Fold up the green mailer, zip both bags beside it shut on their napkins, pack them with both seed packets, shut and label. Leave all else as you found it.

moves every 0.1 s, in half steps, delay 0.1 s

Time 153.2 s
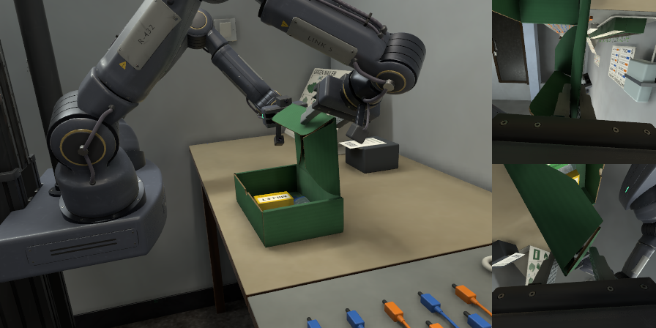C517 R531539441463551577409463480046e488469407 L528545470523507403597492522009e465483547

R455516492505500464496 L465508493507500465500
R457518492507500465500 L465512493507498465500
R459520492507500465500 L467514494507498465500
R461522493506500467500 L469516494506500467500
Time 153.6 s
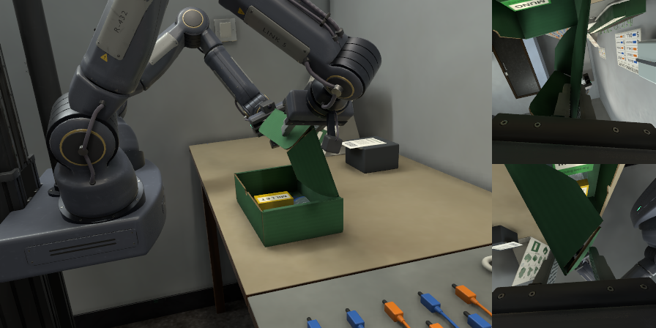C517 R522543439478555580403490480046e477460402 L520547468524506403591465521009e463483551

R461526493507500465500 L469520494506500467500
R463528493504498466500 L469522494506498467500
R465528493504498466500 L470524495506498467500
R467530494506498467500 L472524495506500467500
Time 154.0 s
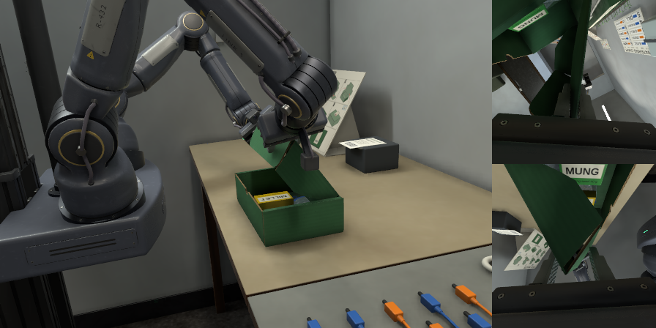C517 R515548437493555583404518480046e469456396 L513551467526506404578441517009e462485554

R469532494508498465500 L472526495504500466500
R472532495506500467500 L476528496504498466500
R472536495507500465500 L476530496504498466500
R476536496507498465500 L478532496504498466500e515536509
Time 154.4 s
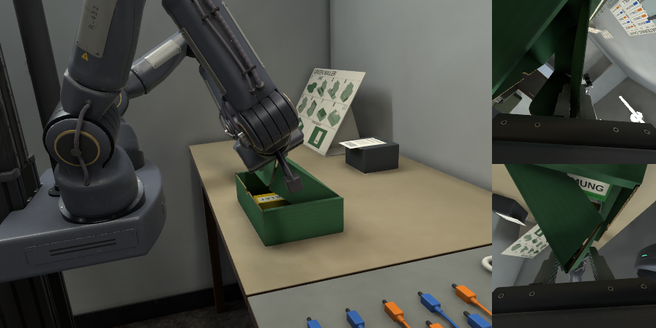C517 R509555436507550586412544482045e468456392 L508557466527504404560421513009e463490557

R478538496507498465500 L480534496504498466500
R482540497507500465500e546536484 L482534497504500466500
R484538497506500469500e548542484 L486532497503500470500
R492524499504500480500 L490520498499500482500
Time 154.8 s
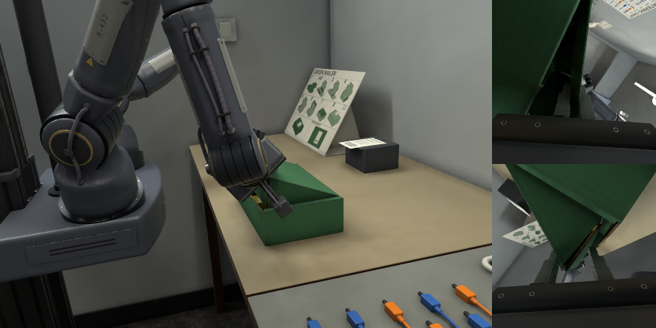C517 R504564435519542589427566485044e475462388 L504564465527503404536407508009e465496559

L496508499497500495500
R498500500
hold
hold
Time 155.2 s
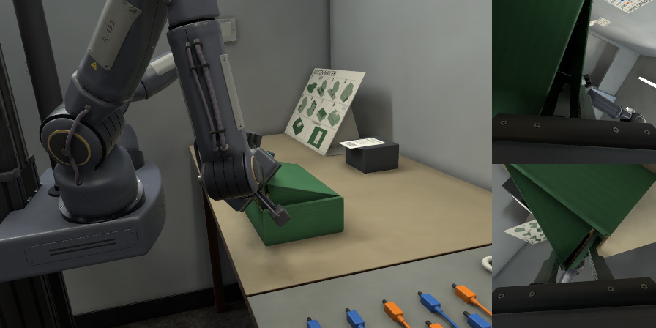C517 R504566435522539589430570486044e479466386 L504566465528502404531405507009e466499560

hold
hold
R498498498
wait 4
L496500499496500501511
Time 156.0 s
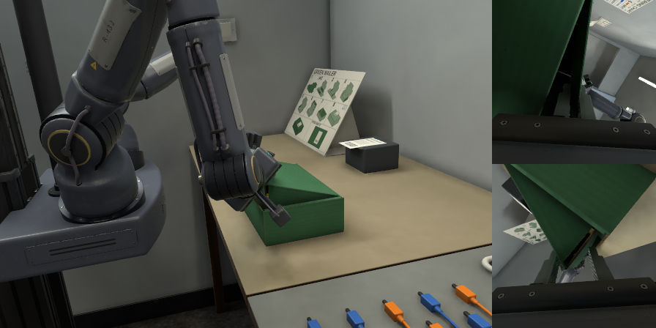C517 R504566435521539589430570486044e478466386 L504566465528502404531405507009e466500560

hold
hold
hold
hold
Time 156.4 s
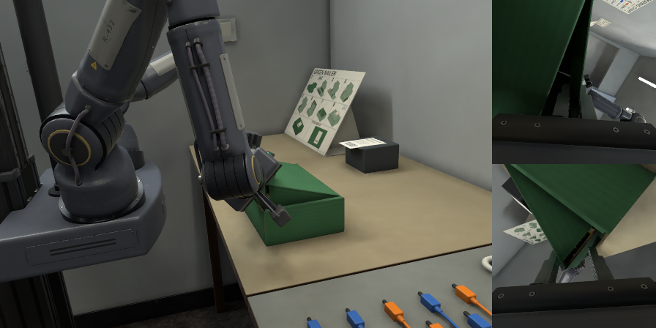C517 R504566435521540589430570486044e478466386 L504566464528502404531405507019e466500560

hold
L492496521
L484494556
L475494581
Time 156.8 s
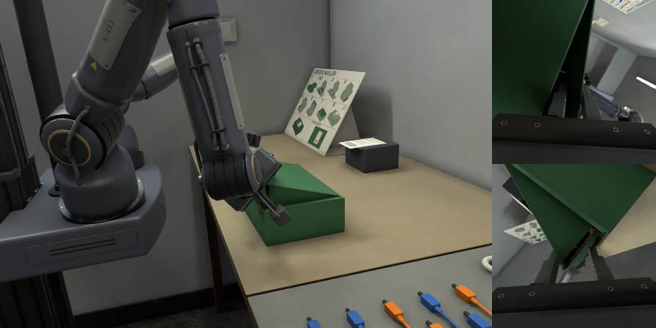C517 R504566435521539589430570486044e478466386 L503566468528501404531405508021e466500561

L471494590
R500502502501498496500 L475490579500502500500
R506506503501498494500 L479476567
R508508503501498494500 L486476542
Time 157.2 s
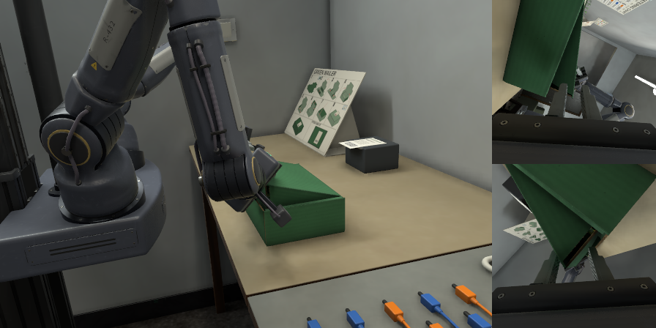C517 R504567435521539590432572485044e479466386 L497564486528501404532405508020e456495568

L493488517
R500502500 L497496504
hold
hold
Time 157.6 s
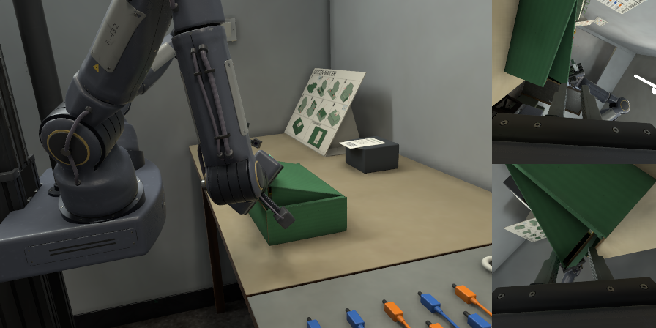C517 R505567435521538590433573485043e480468385 L496561490528501404532405508020e453491569

hold
hold
L500500498
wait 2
L498498500
hold
R500500500497500504500 L498498502504500501500
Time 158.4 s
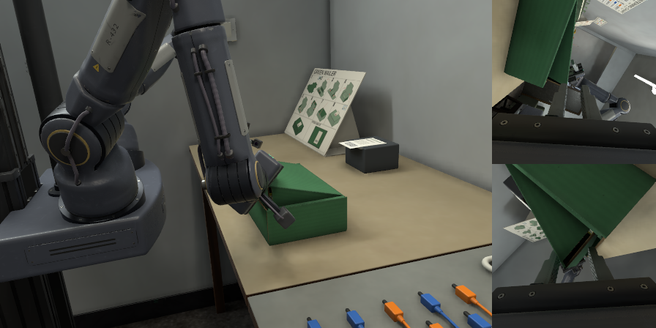C517 R505567435521538590433573485043e480468386 L496561490528501404532405508020e453491569

R504498501493500525500 L494496511519500497500
R506494501489500549500 L488494522536502492500
R504492503485500560500 L485494528547504490500
R502492502484498562500 L487492528548504493500
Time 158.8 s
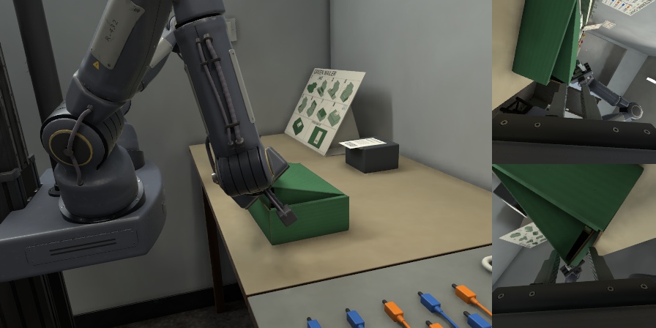C517 R506567435513545588421559482043e478465389 L495561492527514405529405495020e449483566

R500494500485500558500 L489492528544504492500
R498498500492500535500 L493496517525502495500
hold
hold
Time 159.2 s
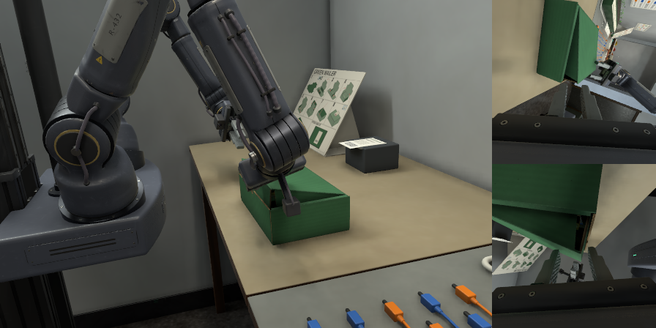C517 R506565435493555584405523478042e478462395 L493560497527539412524409466020e440469559

R502502500494498519500 L494496513517500497500
R504506501491498539500 L489494524536502494500
R502512500491500537500 L487492528542502492500
R496516501493500529500 L487492528542502492500
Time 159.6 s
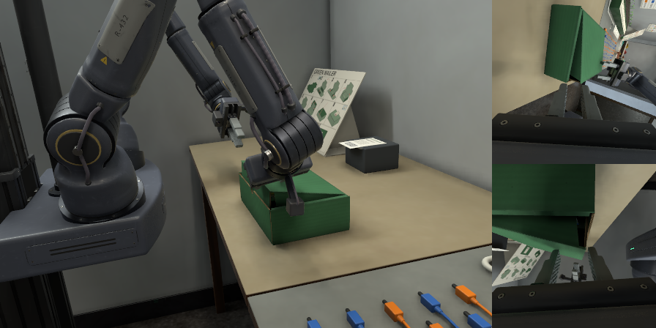C517 R507566435484556581403508476042e481464398 L492559500527550418522414454020e435463556

R496518501494500521500 L488490530542502493500
R498518500497500516500 L488490530542502493500
R498520500498500512500 L488492532544504494500
R496518499499500506500 L488490530542504493500
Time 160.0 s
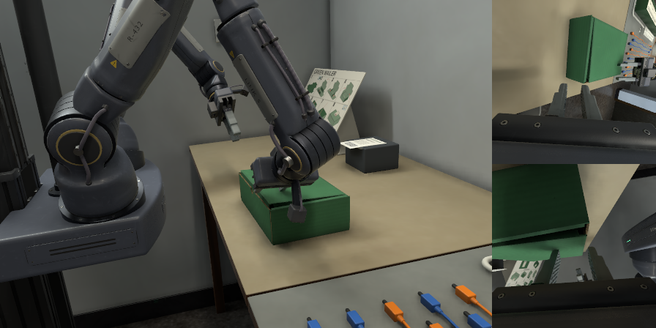C517 R507570436474555579403489476042e487468401 L490558507530572437516432429020e423454547

R498510500 L490488533542502493500
R498502498 L488490530540502493500
R498482500498500502500 L495494517523502496500
R500458500 L497496506509500498500
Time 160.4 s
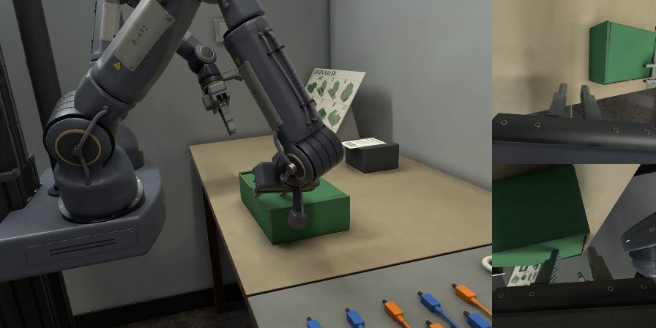C517 R507572435473555579404487476042e489470401 L488556514532586462512456411020e414449541

R500442502 L498498502
R496444501
R498468500
R498488500
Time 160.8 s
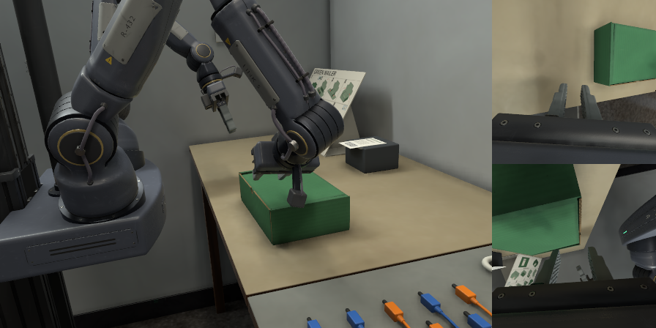C517 R507561436472555579404486476042e481463401 L488555515533588465511459409020e412449540

hold
hold
B499501500
B492505500
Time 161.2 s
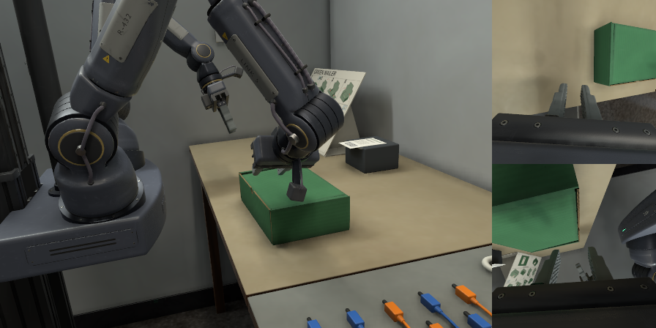C517 R507560435472555579404486476042e480463401 L488555515533588465511459409020e412449540

B480512500
B467519500
B458524500
B456526500
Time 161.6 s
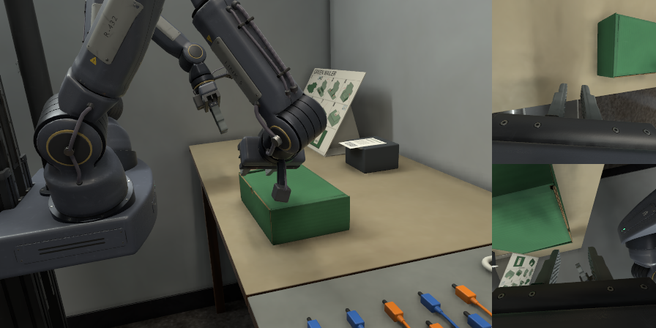C517 R498560438472555579404486476042e471463404 L479555517533588465511459409020e402449543

B458525501
B466521501
B478513500
hold
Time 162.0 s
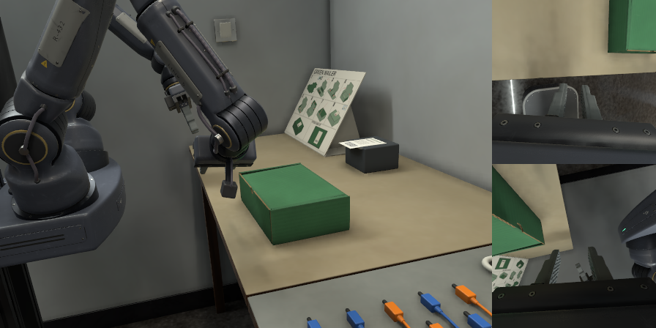C517 R477560445472555579404486476042e452463410 L458555524534587465511459409020e384449549

hold
hold
hold
hold
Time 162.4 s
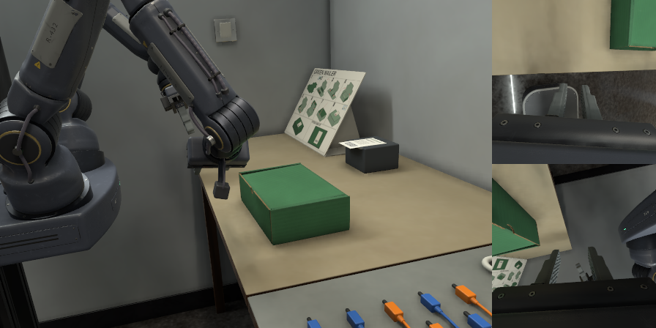C517 R476560445472555579404486476042e450463410 L457555524533588465511459409020e381449549

R514498490499482482460 L553500498483482493504
R532500480499466463460 L613504496468464488500
R543504477498460455460 L635508498462456485500
R541502477498458455500 L631504498462456483500
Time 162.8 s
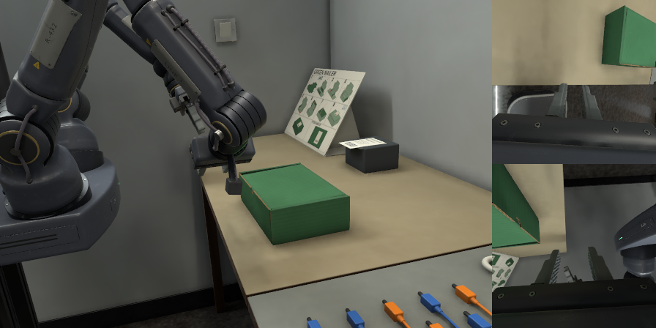C517 R479560443470559575407499464042e450463410 L469556523542581460521448417020e390451552

R537500478498458457500 L628502499462456483500
R537500478498460457473 L628502501462458485500
R530500483498470467500 L599500502470468488500
R521500488498480477500 L565498502479478490500
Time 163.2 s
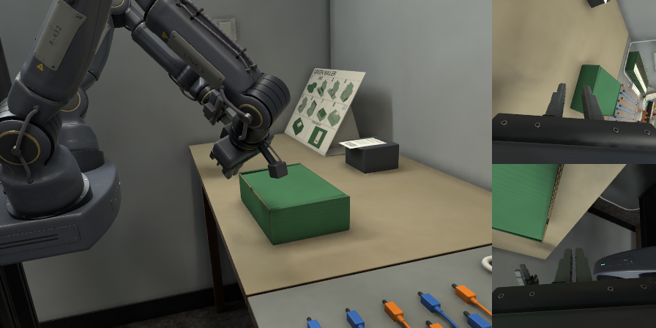C517 R488561438470570564427526437000e451464410 L497557523564564456537425444024e406465566

R514500490499484482500 L549498501485482491500
R514498492499486484500 L544500502487484494500
R516498493499486484500 L548498505485482493500
R523500488498478477500 L571496503479476490500e529646554
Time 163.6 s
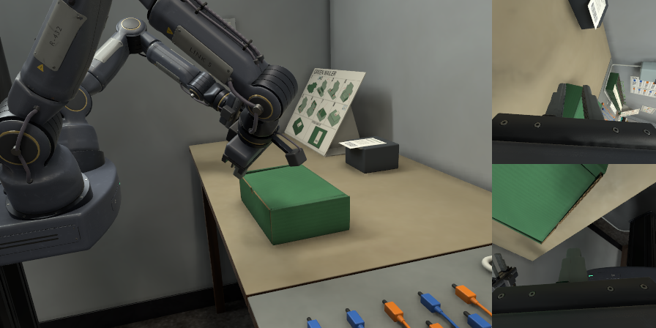C517 R493561436472575560441536428000e451464410 L510558523573555459540417460024e410486583

R532502481498468465500 L603498505470466486500e553656522
R541502477498462457500 L626502503464460485500e568674494
R545500478498460457500 L630506504462458485500
R545498478498458457500 L622522502472466487500
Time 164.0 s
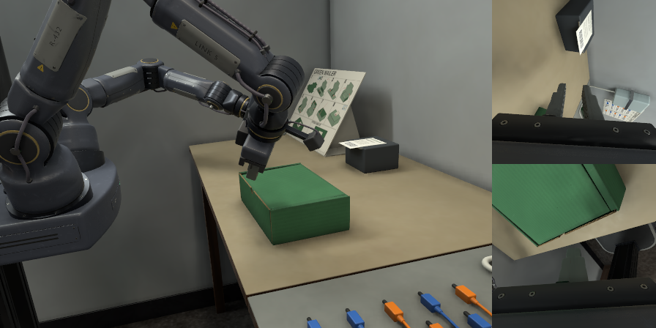C517 R500561432479582553469546417000e451464409 L531558524585541468539409488024e420519590

R543498477498458455500 L611544496483480491500
R545498478498460455500 L579542490
R547498478498460455500 L534520492
R544498480498458455500 L505500495500500498500
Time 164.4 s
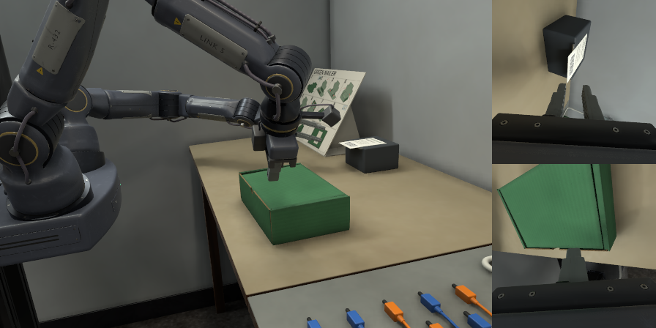C517 R510561427492588547512548413000e451465406 L555566525592531478534406508024e433541578

R542496481498458455500
R546496480498458455500 L496498497
R546496480498460457500
R544496482498460455500e508510481
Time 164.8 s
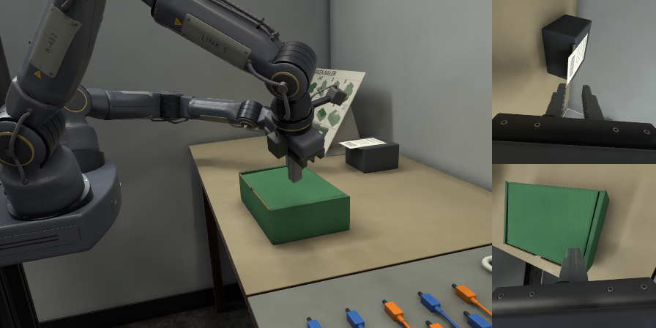C517 R521561423507588546554536424000e451466401 L555566524592531478533406508024e433541577

R544496482498460453500
R544496484498460455500
R544496482498458455500
R531494487498470467500
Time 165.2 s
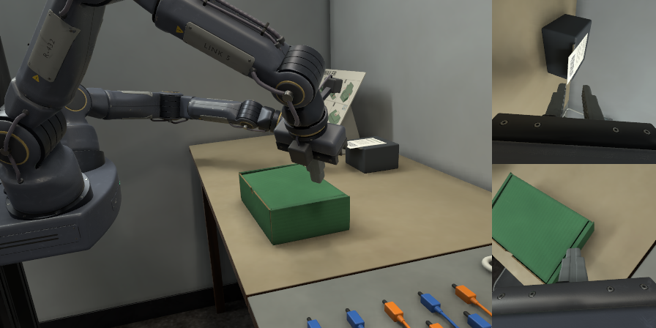C517 R531561419521584549583511445000e452469396 L555566524592531478533406508024e433541577

R513496494
R500496500499498496500
hold
hold
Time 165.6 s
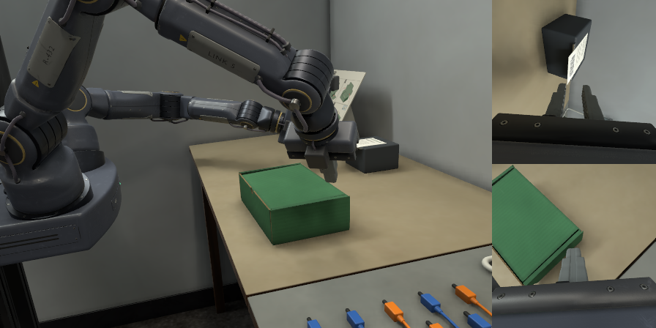C517 R535560417527581552590498457000e452471393 L555566524592531478533406508024e433541577

R498500502 L509504498
L523512494
L532516492
L532518492
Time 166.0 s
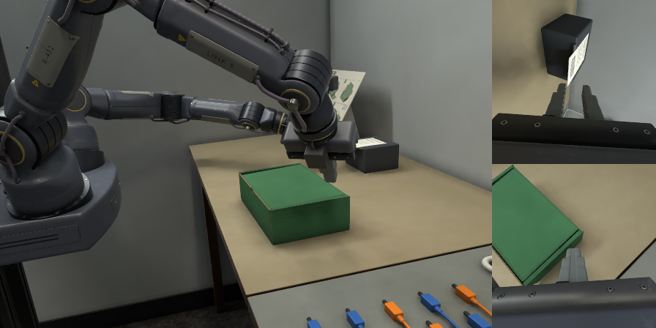C517 R535560417527581552590498456000e452471393 L558568523592531478533406508024e435541575

L532518494
L533516496
L536514501
L536512505
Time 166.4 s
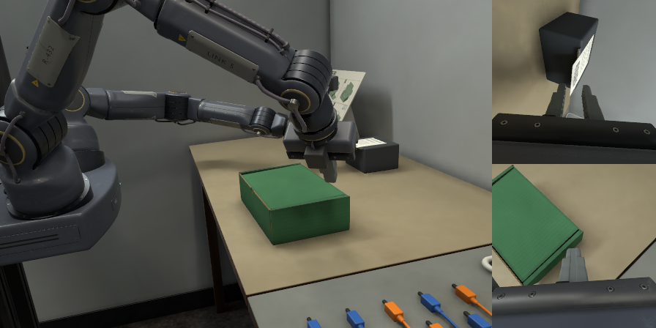C517 R535560417527581552590498456000e452471393 L566572522592531477533406508024e441541567

L525506507
L509498504
hold
hold
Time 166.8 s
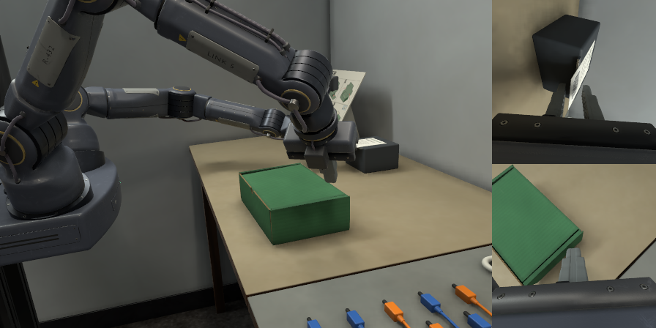C517 R535560417527581552590498456000e452471393 L572574523592531478533406508024e445537562

hold
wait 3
L494498501
hold
hold
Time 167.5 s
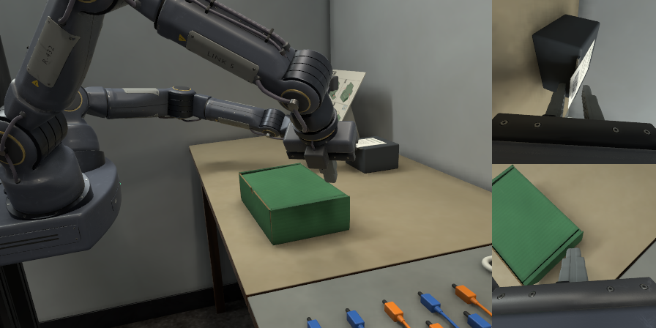C517 R535560417527581552590498456000e452471393 L571574523592531478533406507024e445537562

L498500500500500500476
hold
hold
hold
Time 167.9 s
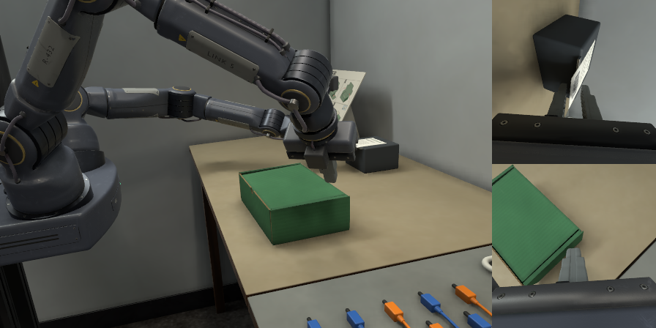C517 R535560417527581552590498456000e452471393 L572574523592531478533406507014e445538562

hold
hold
hold
L498500502
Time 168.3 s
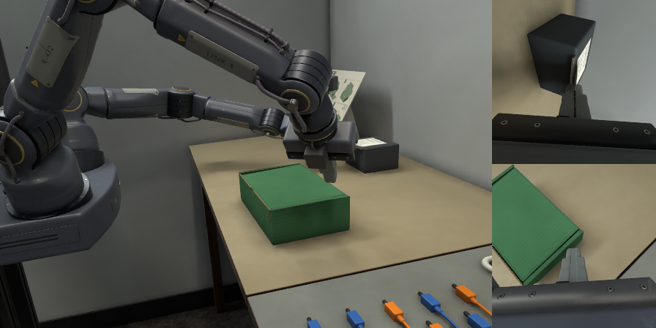C517 R535560417527581552590498456000e453471393 L572572523593529477532405507000e445538562

L500482502
L496464501
L488454498e496472511
L478456496
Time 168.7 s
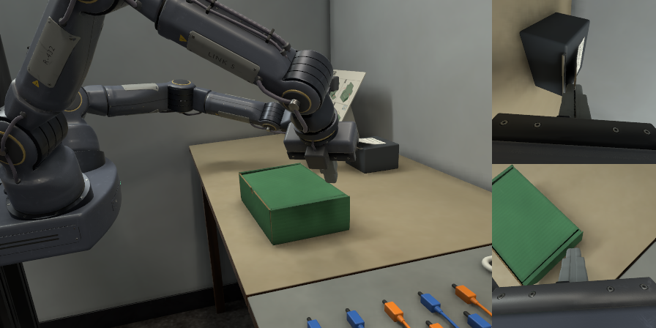C517 R535560417527581552590498456000e452471393 L572567523592531477533406507000e446532562

L476458498
L478456496
L478458496
L478458496
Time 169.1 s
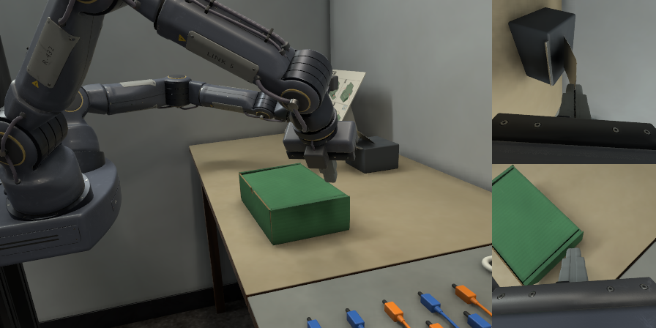C517 R535560417527581552590498456000e452471393 L567558522592531478533406507000e443528567

L480458496
L484470497
L492486499
L496496501
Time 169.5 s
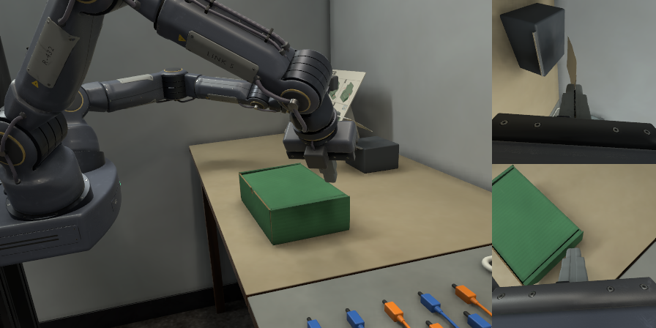C517 R535560417527581552590498456000e452471393 L564551521592531478533406507000e441523570

hold
hold
hold
R496498509 L474500463
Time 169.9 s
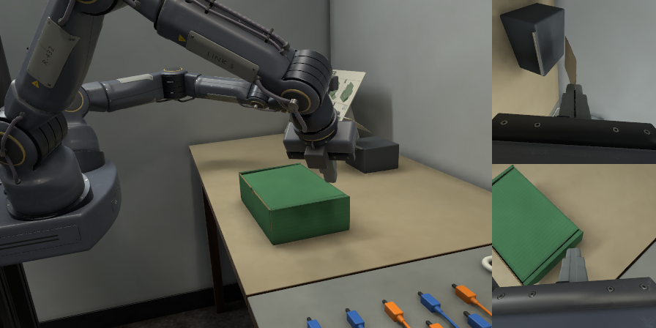C517 R535560417527581552590498456000e452472393 L564551521592531478533406507000e440523570

R495500517 L450500428
R496500522e505500505 L440496416e500548498
R496500520e507500507 L440496416500498498500
R496502520 L441498414
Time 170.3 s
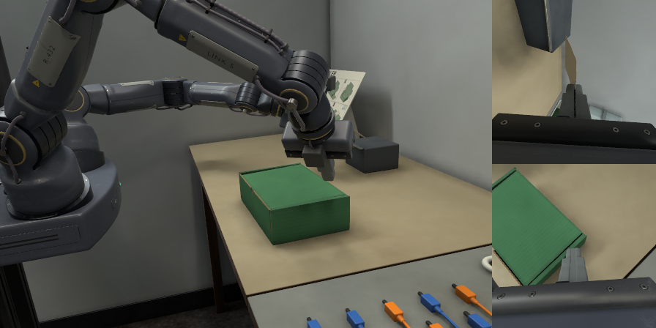C517 R535560421527581552590498457000e452471394 L554551506592531478533406507000e440530571

R496502520 L442496416
R496500522 L441498414
R496500520 L444498418
R496500520 L442498416500500498500e521518461
